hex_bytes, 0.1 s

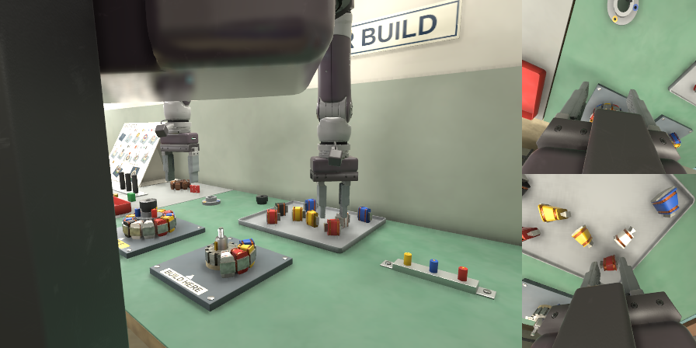R 155 203 665, 0 100 0, 100 0 -1, 37. L -224 149 844, 0 100 0, 91 0 -41, 71. Base. Camera 259, 0 17 99, 100 2 0

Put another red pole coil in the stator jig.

8037F97FD80D7F57F49B28008008008008008003E3800800800
